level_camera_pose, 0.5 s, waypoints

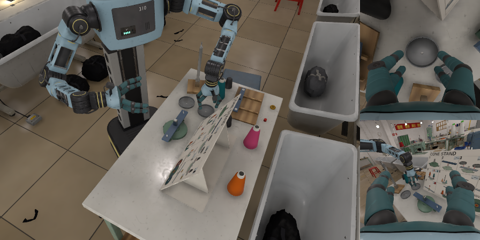R -129 653 713, 95 7 29, 27 22 -94, 112, tips 19 -66 131, 19 66 131, -19 66 131, -19 -66 131. L 172 886 910, 0 100 0, -99 0 -15, 66, tips 18 42 132, 19 -40 132, -19 -40 132, -19 40 132. Base. Camera 942, 2 74 67, 100 -3 0
R468663428595507529527522406112t500500500i500500500m500500500r500500500 L543722477500600500401500485066t500500500i500500500m500500500r500500500 B500500500

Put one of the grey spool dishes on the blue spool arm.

R468663428595507529527521406112 L542722477500600500401500485105t500519499i500479499m500479499r500521499
